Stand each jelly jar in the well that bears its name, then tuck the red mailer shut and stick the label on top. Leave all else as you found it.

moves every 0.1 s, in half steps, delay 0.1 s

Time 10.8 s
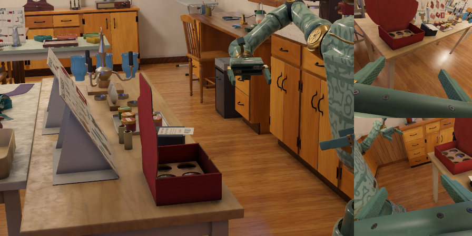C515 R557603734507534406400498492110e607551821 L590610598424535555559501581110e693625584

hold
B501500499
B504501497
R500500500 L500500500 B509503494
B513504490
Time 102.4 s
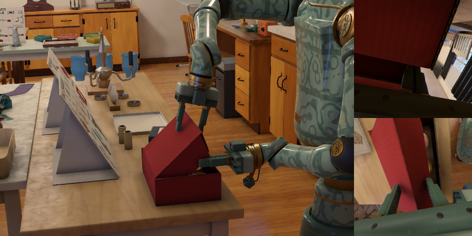C515 R502617643477597496595523518053e526536711 L509629614402502479521503402002e593608563

R496502502 L500500500501500502510
R498504501
R498506501498502501500 L501500502500500500500
R498506501 L503500501
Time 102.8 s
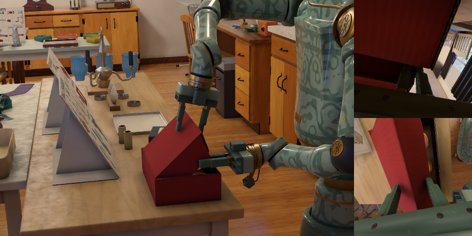C515 R503617643477597496595524518053e526537711 L509629614402502479521503402012e593608563

R496504502501502502500 L510500502
R498504501501502502500 L524498505
R501508502499502507500e501494497 L545498509
R503516503497502514500e502492499 L564498507
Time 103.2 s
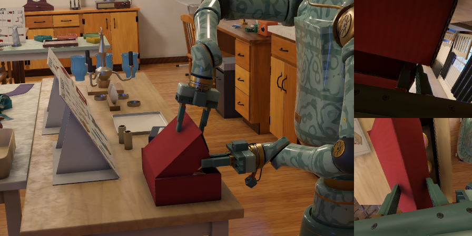C515 R503618643476597496595524517053e526536711 L512629614402502479521503402012e596608562

R511528504495500524500e502494495 L570498492
R515536504494500531500 L568496471
R516542506493500535500 L560494446
R513540505494500533500e502526484 L553492425
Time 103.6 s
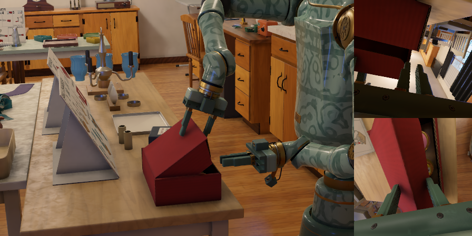C515 R505624643458591493589543516053e527536708 L527628611402502480521503402012e606604555

R512532503496500521500e499538492 L550492413
R510522502e497530503 L548492414
R508514503502500490500e497516508 L543492423
R506506504506500473500 L538492431
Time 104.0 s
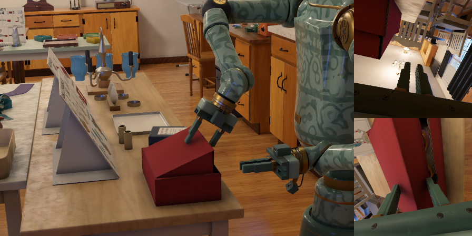C515 R507629644447584491583554515054e526542707 L537627593402502480520503402012e613590542

R506504504508500462500 L527496451
R505504502508500457500 L516498471
R507512501507502456500 L507498486
R509520501507502456500
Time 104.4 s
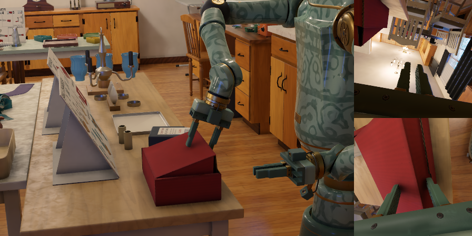C515 R509630644468594495593533517053e526542710 L542626584402502479521503402012e615584539

R507524501508500457500
R507526501507500460500
R504524500506500469500
R503520501505500481500
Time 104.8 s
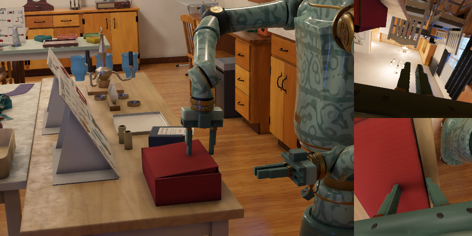C515 R510635644500600500599500517052e526552708 L542626583402502479521503402012e616584538

R502510499502500490500 L500500500
R503506501
R503494501
R504480500499500503500
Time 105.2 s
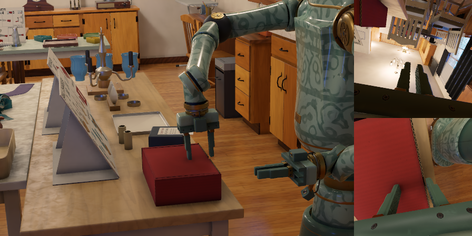C515 R510636644506600501598494517053e527553707 L542626583402502479521503402012e616584538

R512460502497500512500
R522448506496500526500
R534452509493500540500
R543462510490498548500
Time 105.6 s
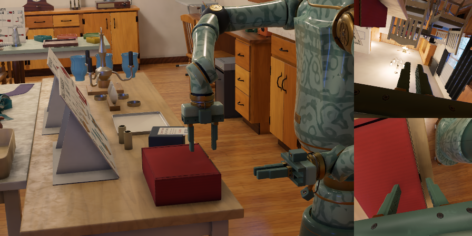C515 R514628645492600499598508517052e525541711 L542626583402502479521503402012e616584538

R545466509490498548500
R541470509493500544500
R531478506494502533500
R520486502495500519500
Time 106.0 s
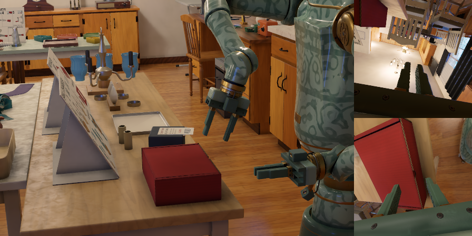C515 R523621646459591493590541516052e528529706 L542626583402502479521503402012e616584538

R510492502498500510500
hold
hold
hold
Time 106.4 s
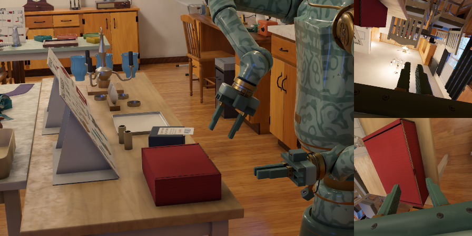C515 R524620647453588492587547515052e529528705 L542626583402502479521503402012e616584538

R500500500
hold
R500502500
hold
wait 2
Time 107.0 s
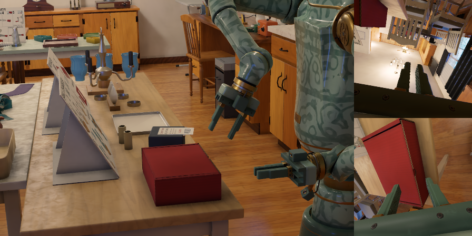C515 R524620647454588492587547515052e529528705 L542626583402502479521503402012e616584538

B498501500
B493506499
B487512498
B480518497
B475522496
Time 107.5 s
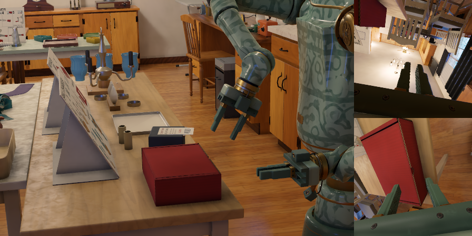C515 R528620644454588492587547515052e534528701 L545626581402502479521503402012e620584534

B472525495
B471526495
B470526495
B473523496
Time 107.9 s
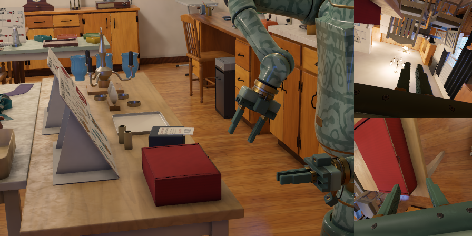C515 R540620635453588493587547514052e548528692 L557626572402502481519503402012e631584524

B478519497
B483515497
B490509498
hold
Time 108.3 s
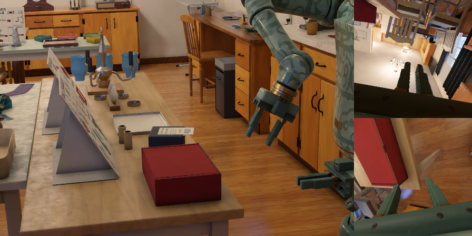C515 R550620629453588493587547513052e556528687 L565626565402502482518503402012e638584518

hold
hold
hold
hold
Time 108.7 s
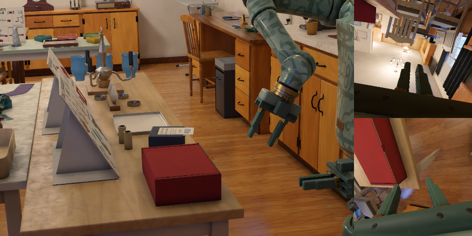C515 R550620629453588493587547513052e556528687 L566626565402502482518503402012e638584518

R495500513500502504478
R485502530499502509500
R474506557500504515500
R466508582499506522500
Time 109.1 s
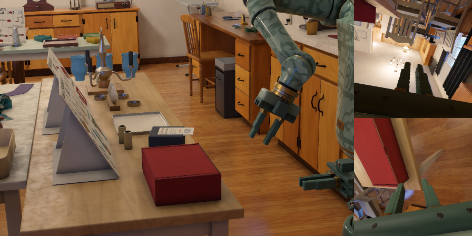C515 R548620633449586494585551512030e555528690 L566626565402502482518503402012e638584518

R453510605497508529500
R448510618497508534500e482538586
R446510623498510536500e481578628
R447508625498510536500e496600654
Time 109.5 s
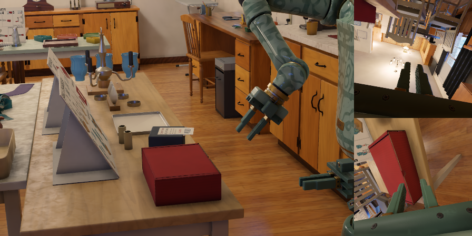C515 R538622656432573496573568507030e552536709 L566626565402502482518503402012e638584518

R448508627498510536500e521602665
R450506628499510538500e545596661
R454504631499510538500e566584650
R455502630499510538500e580566636
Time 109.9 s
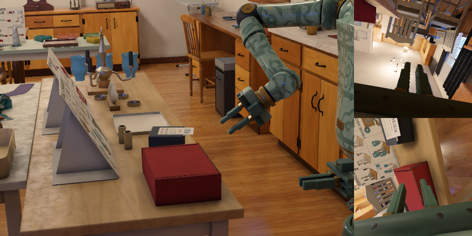C515 R527624683415553501553585501030e561555743 L566626565402502482518503402012e638584518

R462500619499510533500e582552611
R469500600499508529500e576540585
R477500573501506522500e559530557
R485500546501504513500e538518534
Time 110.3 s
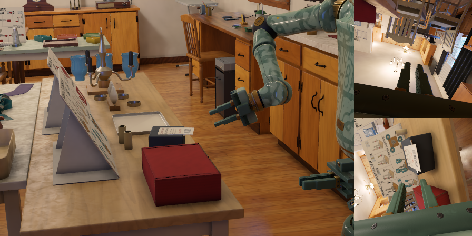C515 R521624704407535506535594498030e573562759 L566626565402502482518503402012e638584518

R492498523501502506500
hold
hold
hold
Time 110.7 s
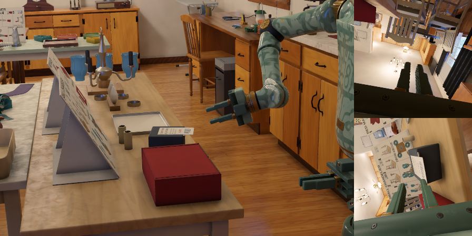C515 R519624710405529507529596498030e579564763 L566626565402502482518503402012e638584518

R494510501500500504500e506518498
R483524501500500511500e505534491
R468540503501500517500
R460552502502498521500
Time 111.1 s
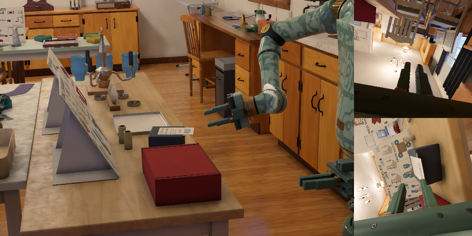C515 R515629711403522508522597498030e579570760 L566626565402502482518503402012e638584518

R455544502501498517500
R455528502500500511500
R461514501
R470508502
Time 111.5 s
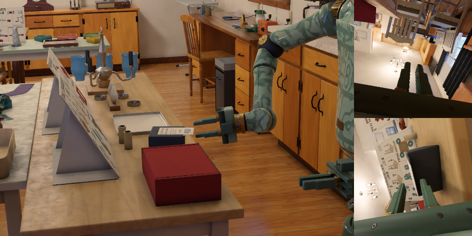C515 R507636711401513507513599499030e576576755 L566626565402502482518503402012e638584518

R483504501
R494500501
hold
hold
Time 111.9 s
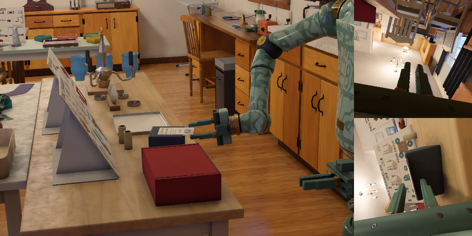C515 R503637711401514508514599499030e575576753 L566626565402502482518503402012e638584518

hold
hold
R500500500500500500470
hold
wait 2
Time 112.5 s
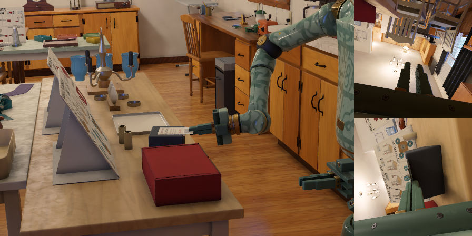C515 R503636711401513508513599499000e575576753 L566626565402502482518503402012e638584518

hold
hold
R502500499
R504490500e496484506
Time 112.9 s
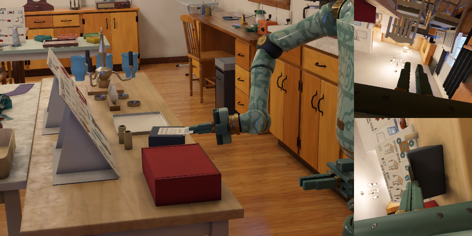C515 R503636711401513508513599499000e575576753 L566626565402502482518503402012e638584518

R506474499
R508460499
R511446500
R511438500
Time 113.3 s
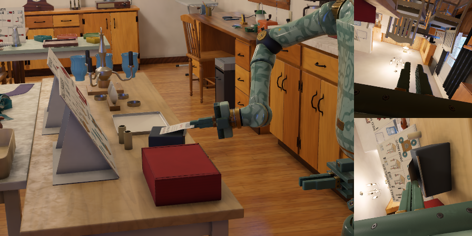C515 R505628711401514507514599499000e576571757 L566626565402502482518503402012e638584518

R512438493500498500500e506464524
R511448480
R506462458500496500500
R499476431500492500500
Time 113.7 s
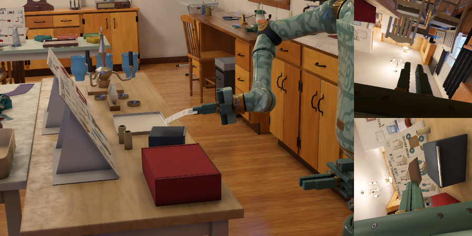C515 R507617707401515506515599499000e576566759 L566626565402502482518503402012e638584518

R497486406499488498500e464512450
R496490389501488497500e455512436
R494492379501486497500e455516426
R496496373501486497500e459518420
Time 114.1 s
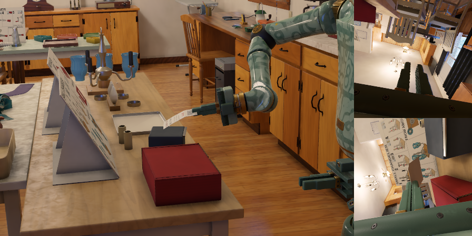C515 R506615687401516498516599501000e569568751 L566626565402502482518503402012e638584518

R497502377499486498500e464518415
R497508377498486496500e469516411
R496518389500486496500e475518417
R497524406501488497500e484518426
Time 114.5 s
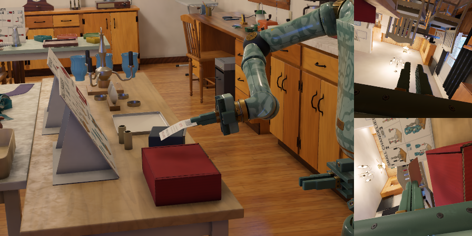C515 R504617658402518488518598502000e560573729 L566626565402502482518503402012e638584518

R499524431499492498500e493514442
R501518456499494498500e497508462
R501512478
hold
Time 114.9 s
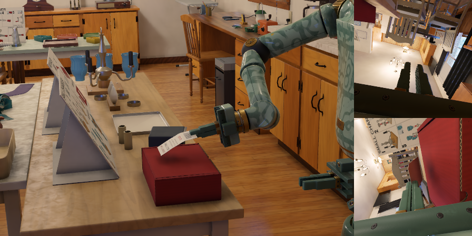C515 R503621648403519483519598503000e559575720 L566626565402502482518503402012e638584518

hold
hold
hold
R502508499
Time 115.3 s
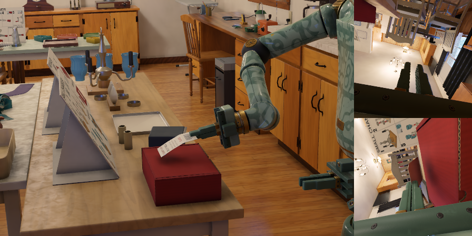C515 R503621647403519483519598503000e559575720 L566626565402502482518503402012e638584518

R503518501
R504528500
R504534500501500497500
R504534500502500495500
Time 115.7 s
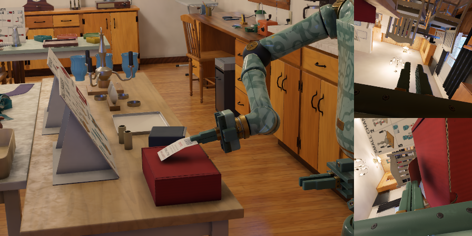C515 R504627647403520483520598503000e560578718 L566626565402502482518503402012e638584518

R505532502501500493500
R505528502501500491500e499500494
R503520503501500493500
R502510499
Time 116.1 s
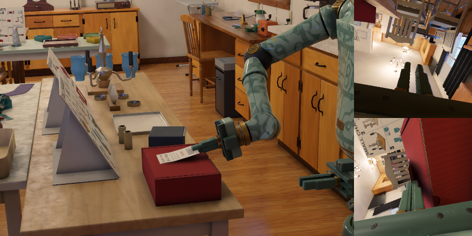C515 R504632648405525483524597504000e560579717 L566626565402502482518503402012e638584518

R502504499
hold
hold
hold
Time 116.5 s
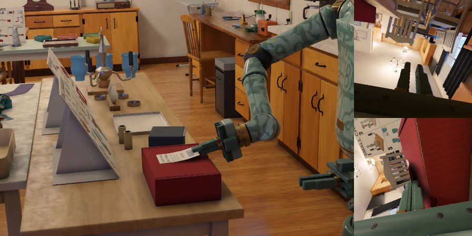C515 R505633648405526484525597504000e560579717 L566626565402502482518503402012e638584518

hold
R502498499
hold
hold
R502494499500500500510
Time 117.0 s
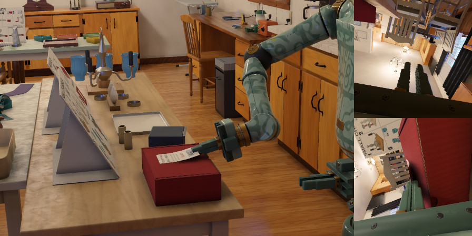C515 R505633648405526484525597504000e560579717 L566626565402502482518503402012e638584518

R502490499
R504492498
R503496501
R511498504
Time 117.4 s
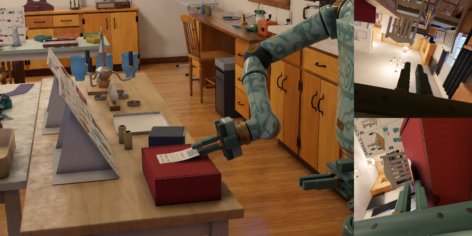C515 R505632647405526484525597504010e560579717 L566626565402502482518503402012e638584518

R522498506
R541498509
R552496510499500498500
R548494510501500493500e503504518
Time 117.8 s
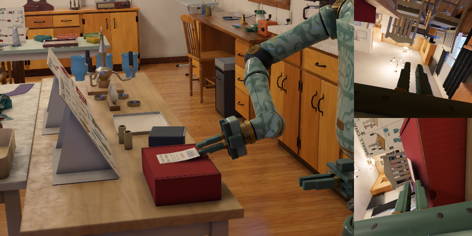C515 R511631649405526484526597505010e562582721 L566626565402502482518503402012e638584518

R532490508503500486500
R514484503507500475500
R504480500507500466500
R501478502508500462500
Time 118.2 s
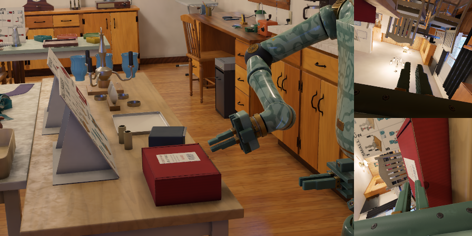C515 R517629650409539484539592507010e560577724 L566626565402502482518503402012e638584518

R503480501508500462500e482448508
R503484501505500472500e486458504
R502488499504500483500
hold
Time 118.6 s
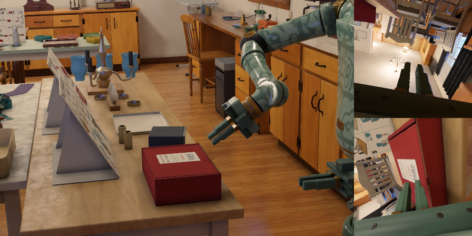C515 R518626650420559486558581510010e558569726 L566626565402502482518503402012e638584518

R500498500
hold
hold
hold
R488500498500500496500
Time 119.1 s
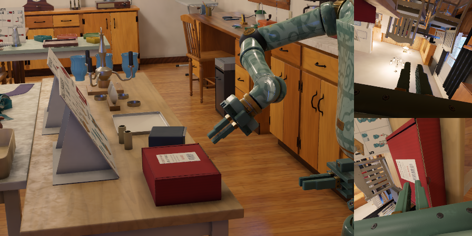C515 R518625650422561486560579511010e557568726 L566626565402502482518503402012e638584518

R472504495501500491500
R446506490504500483500
R425510487505500476500
R408512483505500472500
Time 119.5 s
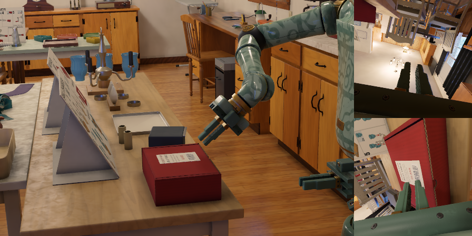C515 R507627648430570488569571512010e555564722 L566626565402502482518503402012e638584518

R401514482506500469500
R404516480504498470500
R416518482504498474500
R441518488503500481500
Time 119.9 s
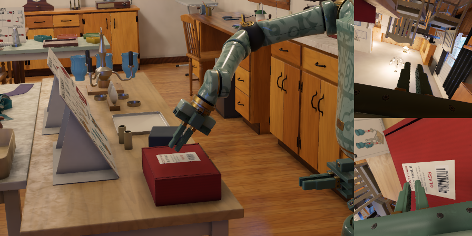C515 R487630645446584491582555515010e553562708 L566626565402502482518503402012e638584518

R466514493502500488500
R486518497
R496522500
R500518500
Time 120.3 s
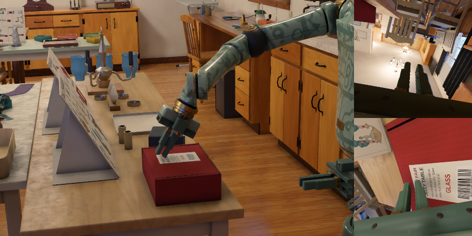C515 R482634644451587491585550515010e554565700 L566626565402502482518503402012e638584518

R500506500
R500496500
R505486502e495484509
R536484508e492476536
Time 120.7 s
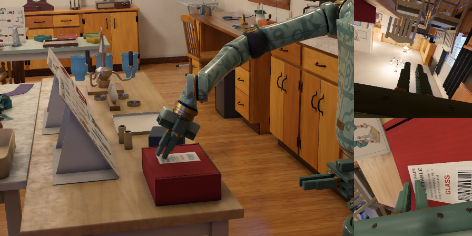C515 R482633644451587491585550515010e554564701 L565626565402502482518503402012e638584518

R565492514
R550510511
R519522505
R503518501
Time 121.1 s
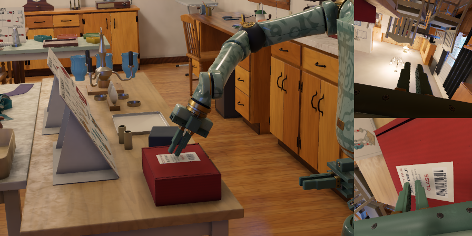C515 R491634645450586491585551515010e553562708 L566626565402502482518503402012e638584518

R502506499
R502496499
R507486501
R536484508
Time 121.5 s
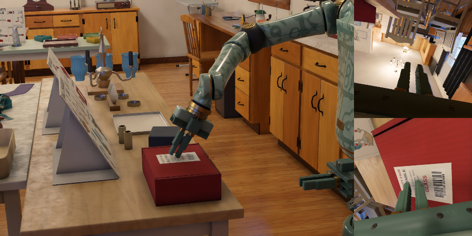C515 R492634645451586491585550515010e553562709 L565626565402502482518503402012e638584518

R564492512
R550508511
R519520505
R503518501
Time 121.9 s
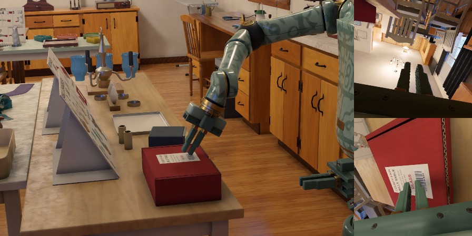C515 R501634647450586491585551515010e553561715 L566626565402502482518503402012e638584518

R500506500
R502496499
R502482499
R504466500
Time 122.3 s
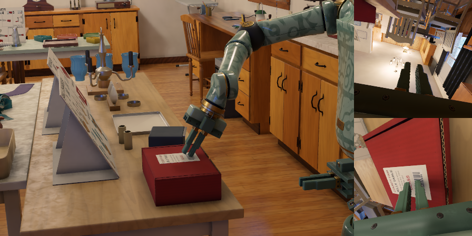C515 R501633647451586491585550515010e553561715 L566626565402502482518503402012e638584518

R508458503
R505470502
hold
hold
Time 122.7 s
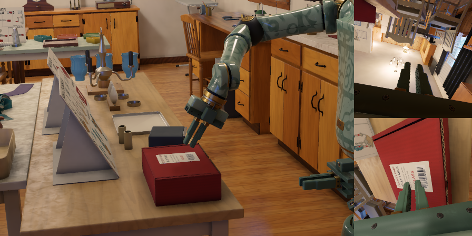C515 R502627647451586491585550515010e553558716 L566626565402502482518503402012e638584518

hold
R508492503500500500540
R517486510500500500540
R531474517500500500540e500474526
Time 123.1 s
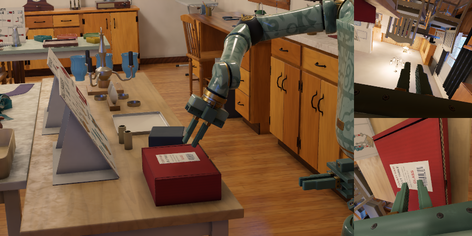C515 R503626648451586491585550515049e553557718 L566626565402502482518503402012e638584518

R546462526500500500511
R557450532
R563446536
R562448534
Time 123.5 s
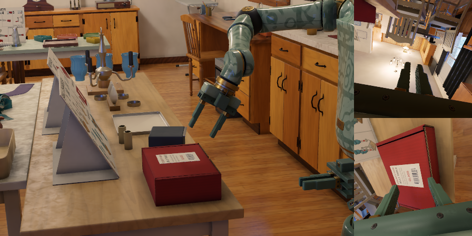C515 R514616654450586491585551515060e554549727 L566626565402502482518503402012e638584518

R554456529
R537470521
R523482512
R511490506
